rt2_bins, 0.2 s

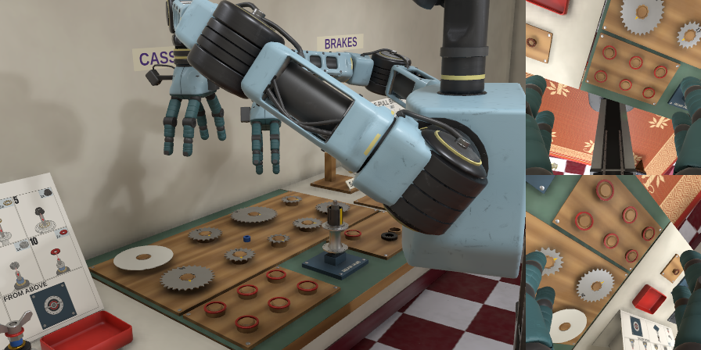R 436 -183 253, -13 37 -92, -32 86 39, 112, tips 19 -66 131, 19 66 131, -19 66 131, -19 -66 131. L 499 -4 337, 0 0 -100, 0 -100 0, 112, tips 19 66 131, 19 -66 131, -19 -66 131, -19 66 131. Base. Camera 26 833 530, 37 -89 -27, -93 -37 -4

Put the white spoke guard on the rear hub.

0 129 128 127 128 128 128 0 128 128 128 128 128 128 128 128 128 128 128 128 129 129 127 128 128 128 0 128 128 128 128 128 128 128 128 128 128 128 128 151 141 118
